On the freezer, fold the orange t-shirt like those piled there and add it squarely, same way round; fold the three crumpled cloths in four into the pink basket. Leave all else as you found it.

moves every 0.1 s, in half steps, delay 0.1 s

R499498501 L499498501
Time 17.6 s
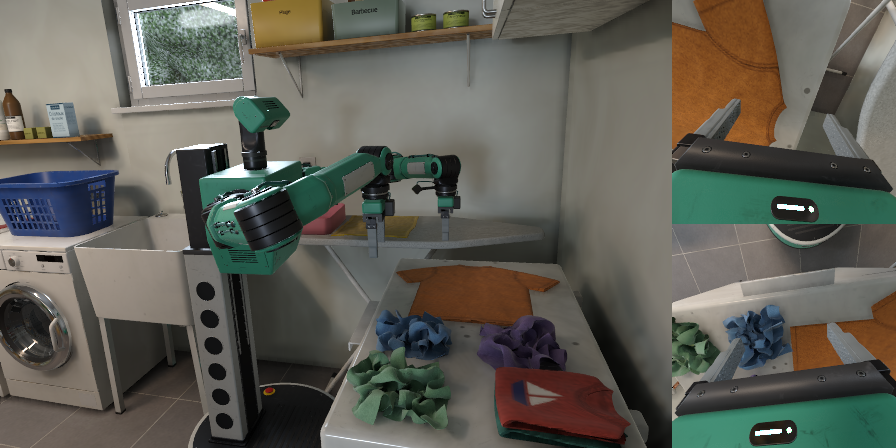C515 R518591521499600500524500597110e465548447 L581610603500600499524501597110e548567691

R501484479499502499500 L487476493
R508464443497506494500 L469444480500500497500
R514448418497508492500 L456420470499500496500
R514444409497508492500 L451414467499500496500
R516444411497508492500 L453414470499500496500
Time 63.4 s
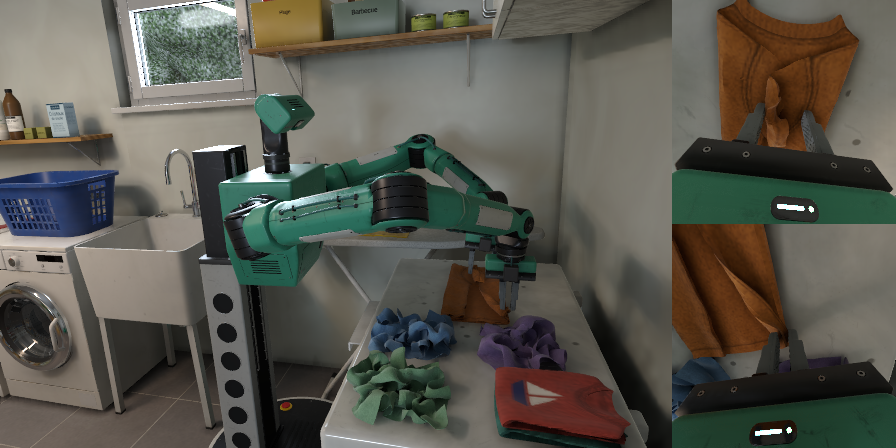C515 R596629507498600500596502471012e524546456 L599632571490599503595511470048e569547651

R517508551500500500494 L482500499
R514510548500500500500e527508544 L480500500
R504510533 L477498500
R496512513 L475496500
R490516501500500500490 L473496499
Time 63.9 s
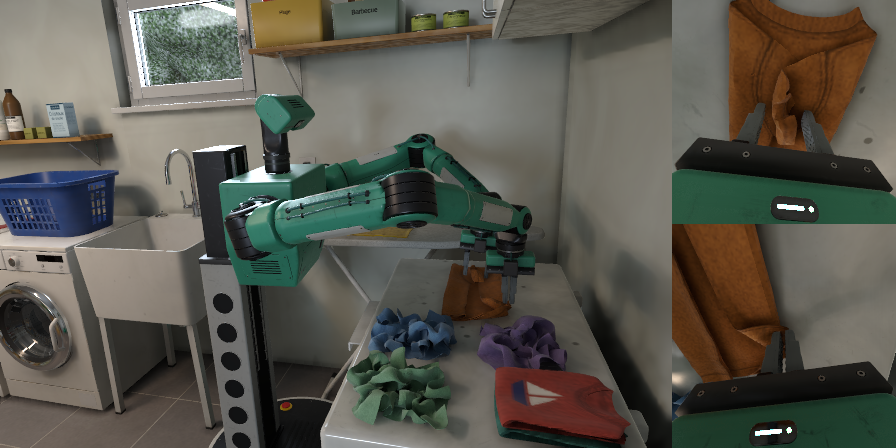C515 R600631518500600500595500470005e530547465 L594633570490599503595511470048e569547651

R489516500 L473498499
R484510499 L475498503e499494501
R479502499 L476498507
R473498499 L475498508
R472500497 L473500507
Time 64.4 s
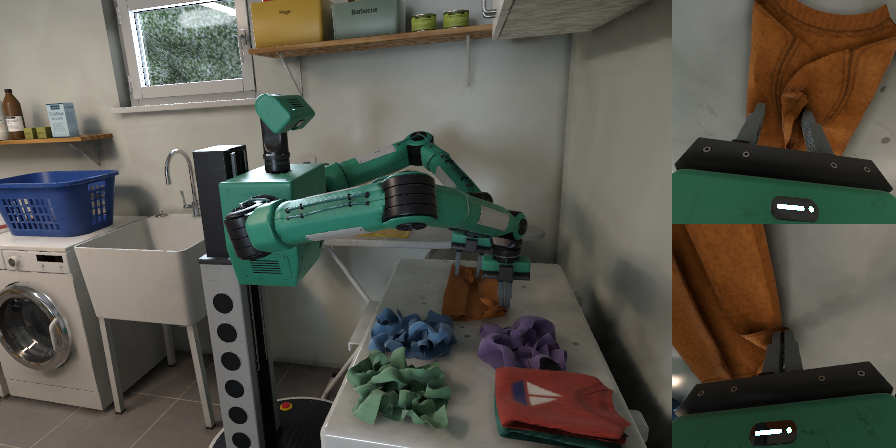C515 R597634518500600500595500470003e529548464 L588632571490599503595510470048e568545653

R473500496 L476498507
R475500497 L476498507
R475500494 L479498507
R475500489 L480498506
R475500486 L482498507
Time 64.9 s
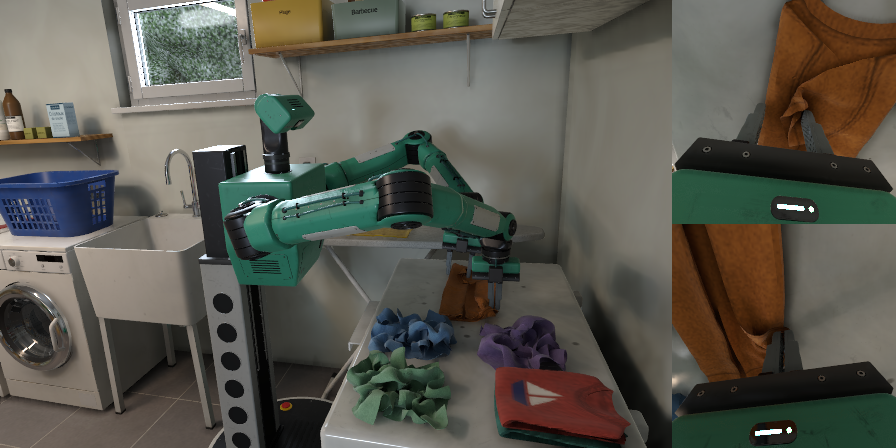C515 R591634518500600500595500470003e526546460 L582632573490599503595510470048e567544656

R477498486 L480498506
R477498486 L482498507e497494500
R476498487 L482498507
R476500487 L480498506
R477500486 L482498507
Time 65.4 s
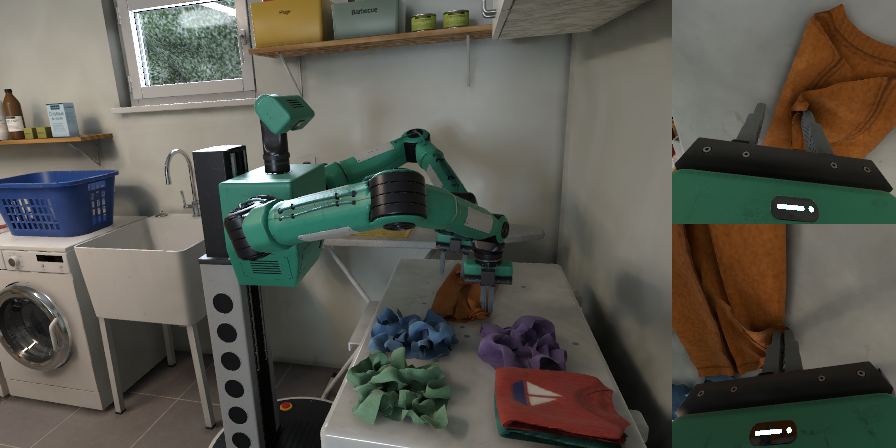C515 R585634514500600500595500470003e523545455 L578632574490599503595511470048e566543658

R479500484 L486498506
R479498484 L490498504
R480498486 L490498501
R480498483 L490496504
R482498482 L490496504
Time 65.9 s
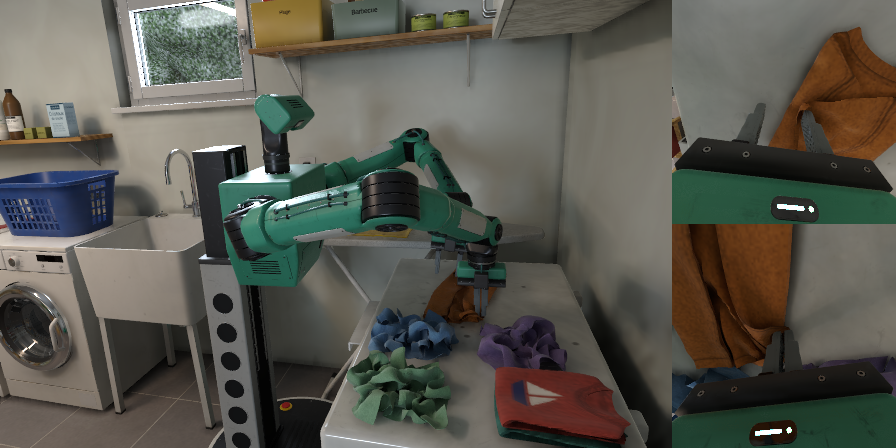C515 R580634510500600500595500470003e519544450 L575632575490599503595511470048e565542659

R482494487500500500510 L494492506501500499496
R492476506500500500506e497484503 L514470511500500497500
R503454525500500500503 L535444521497500494496
R508440540 L547428527497500494500
R508440542500500500516 L547428527499500493496e480474525
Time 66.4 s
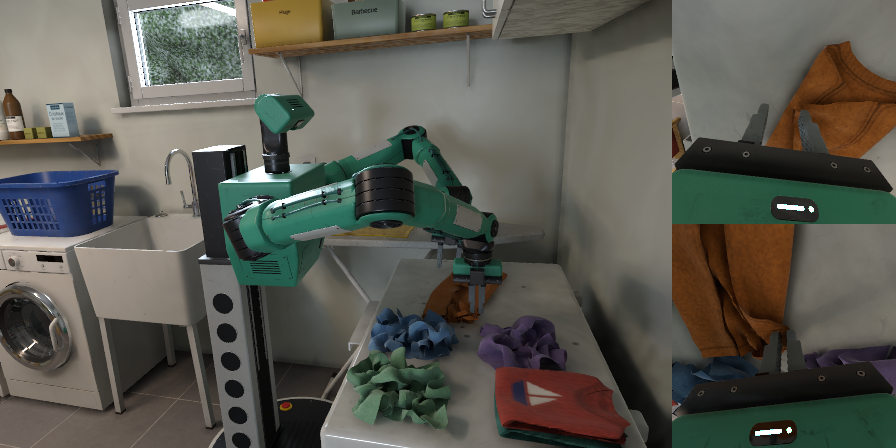C515 R577630510500600500595500470009e517541449 L577626578492600502595508470040e563540663

R508440540 L547428524499500493500e482474518
R507440535500500500524 L547428524499500493497e482478521
R508440537 L548428525499500493500e484482518
R508446534 L544434524499500493500e487486516
R504464524 L528456514e493490507
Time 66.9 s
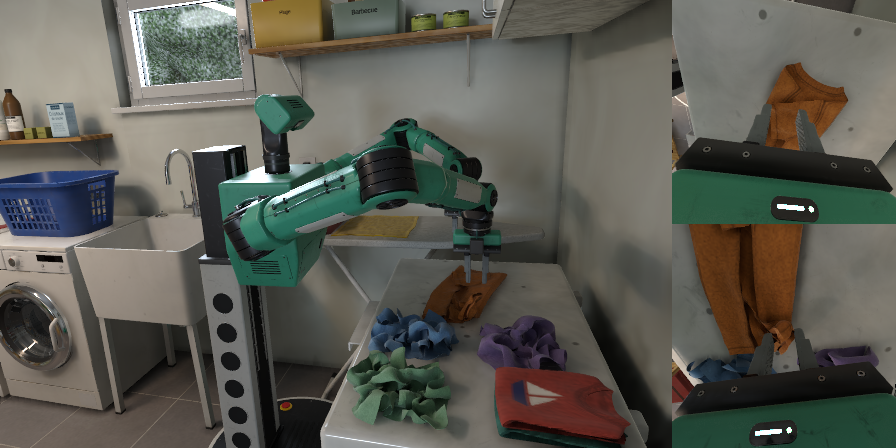C515 R580614520500600500595500470033e519534456 L590608585498600501595502470033e558533670

hold
hold
hold
hold
hold
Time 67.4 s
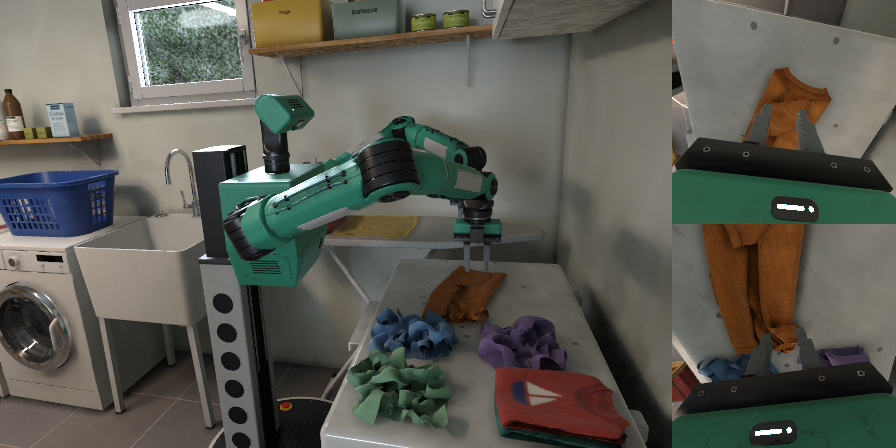C515 R581610523500600500595500470033e519532458 L594602586500600500595500470033e557532671

hold
hold
R497498497
hold
L497498500
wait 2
R497500489500486500507 L493500484497500500506
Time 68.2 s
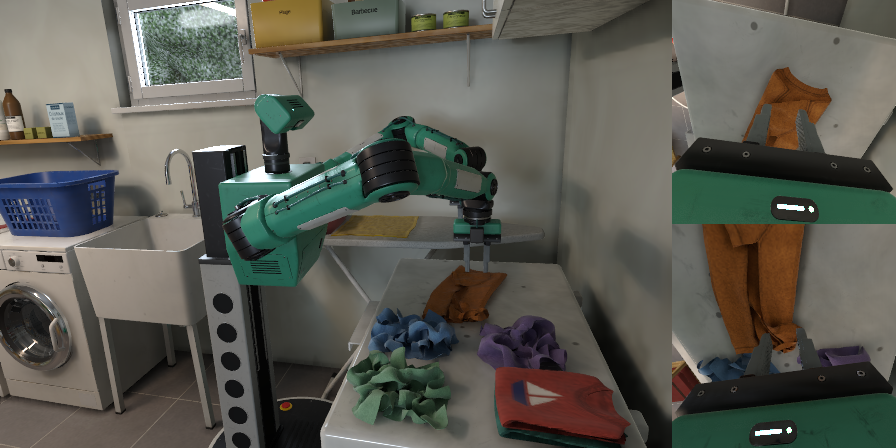C515 R581610523500600500595500470033e519532458 L594603587500600500595500470033e557532671

R497502480500470500513 L490504470494500500513
R497504475500464500500 L487506462494500500500
R497504475500464500507 L487504462494500500506
R496502476500466500500 L486504463493500501500
R497502477499466499506 L487506465493500501506e510502476
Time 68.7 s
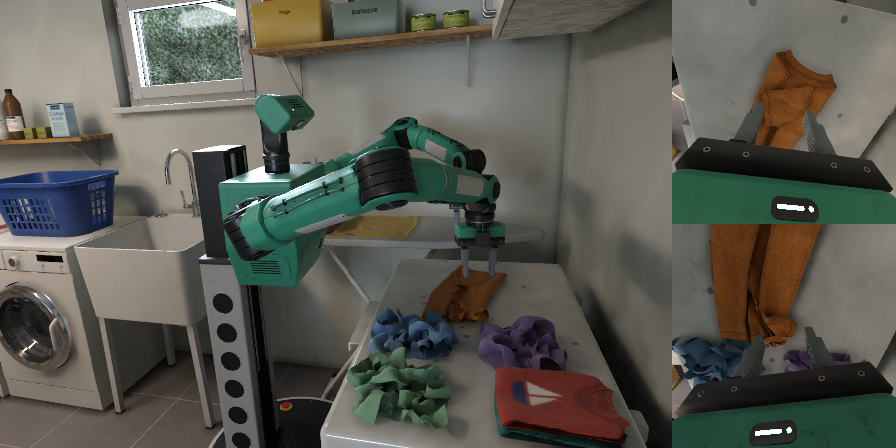C515 R581611518499600500600501496053e518535454 L592604579499600496595499470052e559533668

R499504476499464499500e494510486 L487506465494500503500
R499504476500464500506e494510486 L487504465496500501507
R497504475500466500500e493512484 L487504465494500500500
R497504477500466500507e494516486 L489504463493500501506
R497502477500464500500e494516486 L487506465493500501500
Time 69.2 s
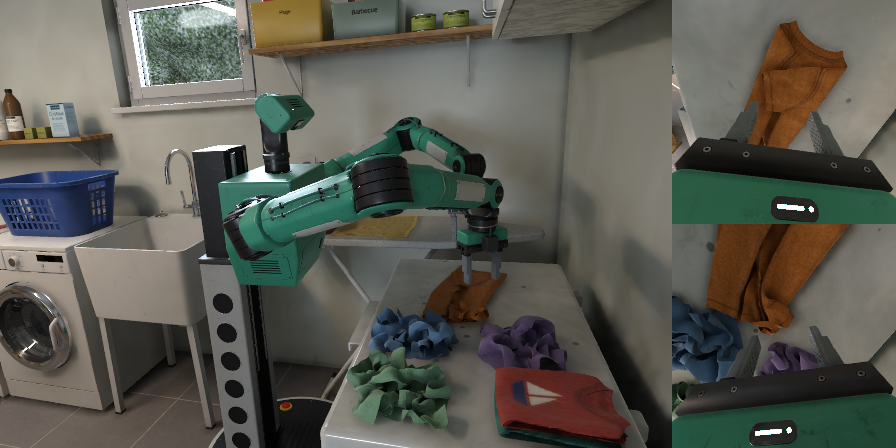C515 R581613511500600500596500527072e515537449 L589606570498600491595499470071e561533662

R499502476500464500506e494514486 L487506465493500501507
R499504476500466500500 L487504465494500500500
R497504477500466500507 L487504465494500500506
R497504477500466500500 L487506465493500501500
R497502477499464499506 L490506465493500501506
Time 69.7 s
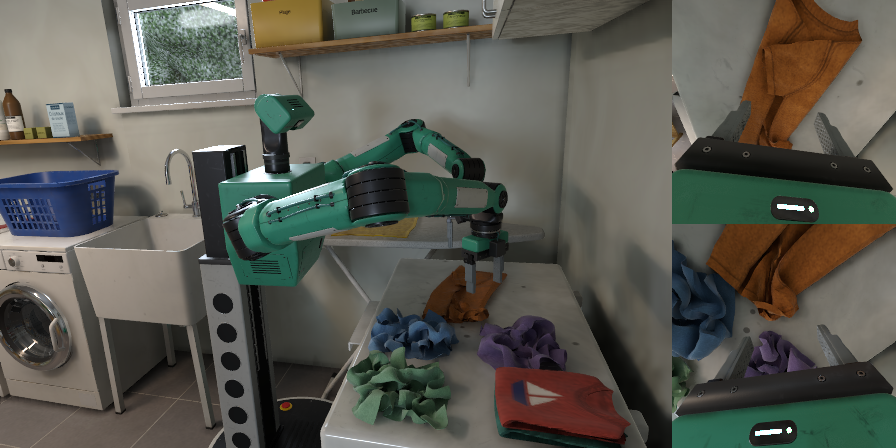C515 R580614505500600500582500557085e513540445 L586608560497599485595499470084e563534657

R499502476499464499500 L489504466494500503500
R497502477500466500506 L487504465496500501507
R497504477500466500500 L487506465494500500500e507504473
R497504477500464500507 L487506465493500501506
R497504477500464500500 L487504465493500501500
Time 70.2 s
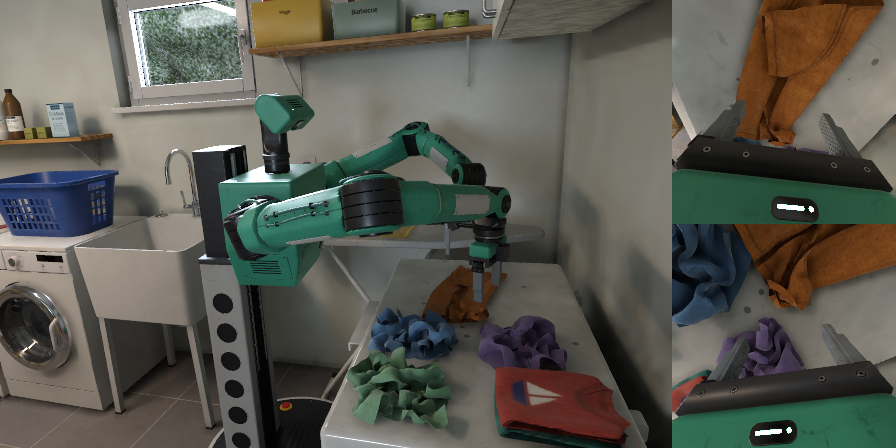C515 R580615499500600500560500580104e510544441 L583609551495598480595499470103e565536651

R499502476499466499506e494508492 L489504466493500501507
R499502476499466499500e492502492 L489504466494500500500
R499502479500468500500e497508494 L487504467494500500500
R497502489499480501500 L490502479
R497500497 L496500493
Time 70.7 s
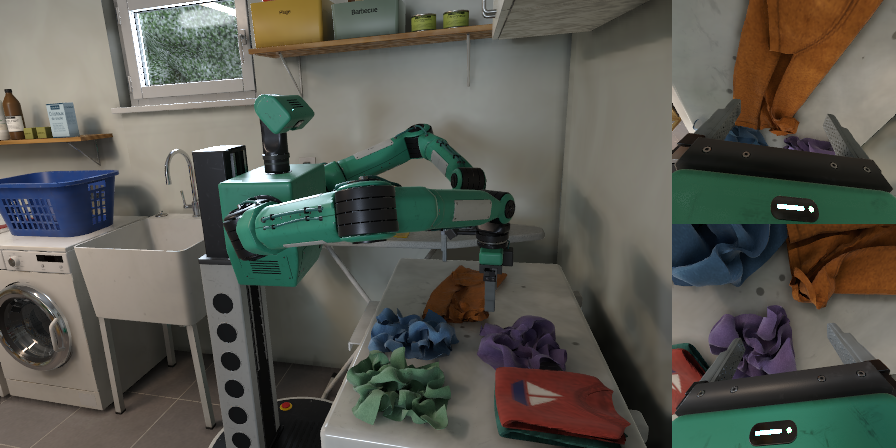C515 R580616493500600500533500594110e508545438 L581611542494597475595498470110e567538646

hold
hold
hold
hold
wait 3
R483508523501486499474 L507496513
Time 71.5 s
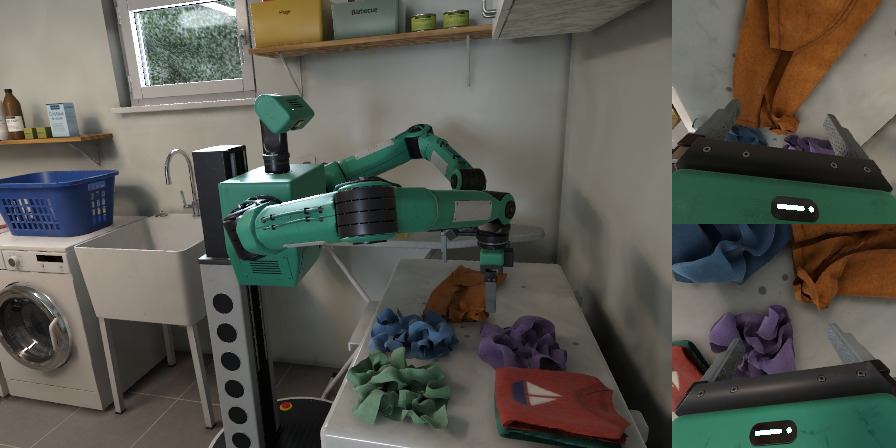C515 R580616493500600500533500595110e508546438 L581611541494597475595498470110e567538645

R467518541501474499460 L516496524
R458526548500470500460 L520496528
R458526548499470501460 L520496528
R458526548500470500464 L520494528e499506518
R460524545500472500500 L518494527e497502517
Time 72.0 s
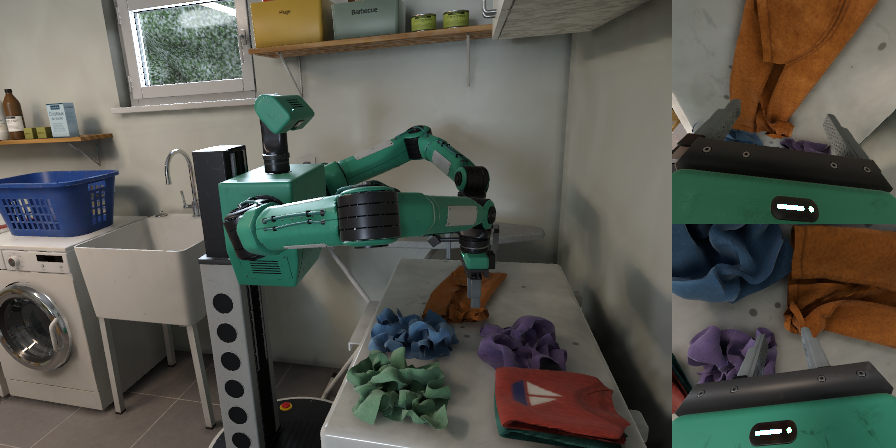C515 R572622503500600500510500599034e509548438 L585610547494597475595498470110e567539649

R473526530500482500500 L511496517e499502510
R490528513 Le501504499
R499528501
R499526499
R497526500
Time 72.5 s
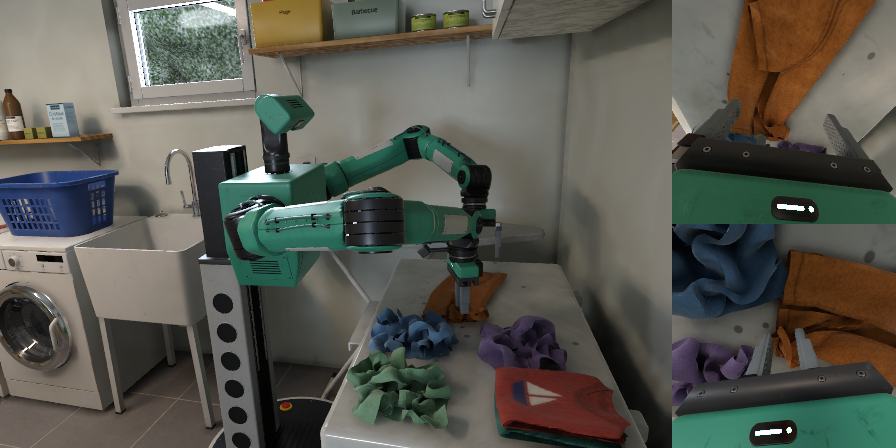C515 R568629508500600500500500600030e511551439 L587610549494597475595498470110e566539652

R499524501
R499516501
Re504498504
R497498500
hold
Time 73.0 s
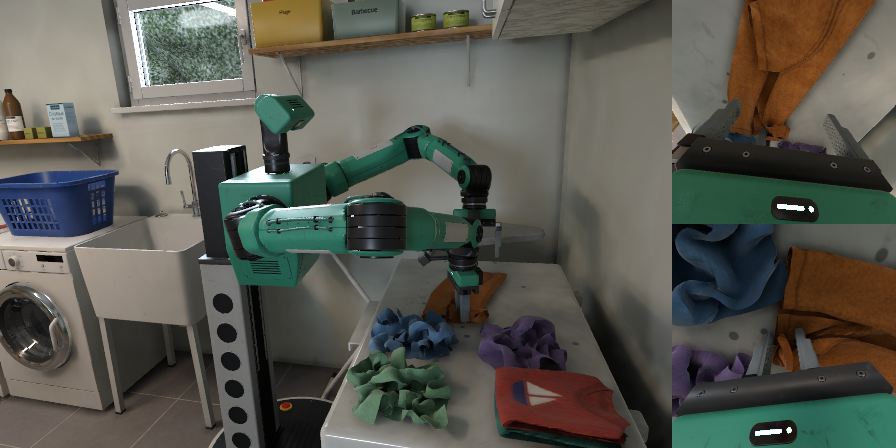C515 R568634508500600500500500600030e512553439 L587610549494597475595498470110e566539652

hold
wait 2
R499498501500500500490
hold
R500498500
hold
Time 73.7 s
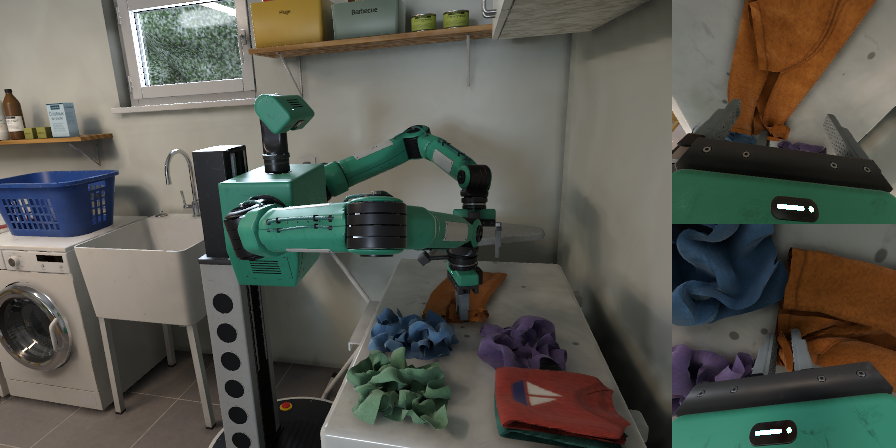C515 R568634508500600500500500600020e512552439 L587610549494597475595498470110e566539652

hold
R497500500500500500490
hold
hold
R500498500
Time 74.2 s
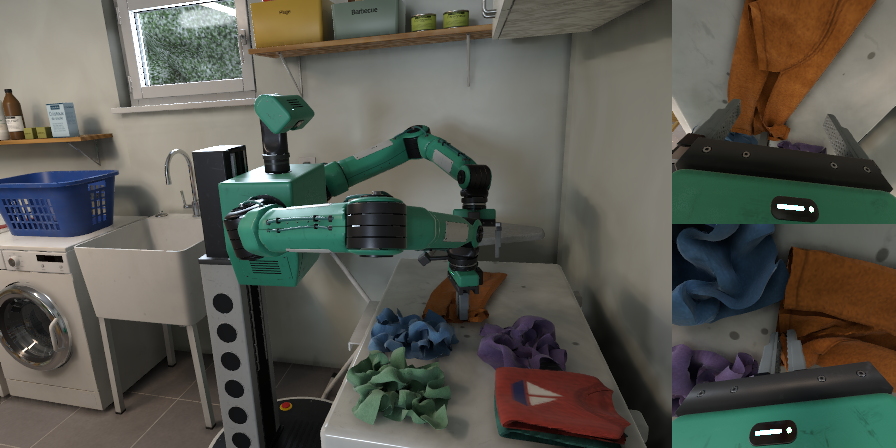C515 R568634508500600500500500600010e512552439 L587610549494597475595498470110e566539652

R500498500500500500495
R500498500500500500495
hold
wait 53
R501490499
R504482496
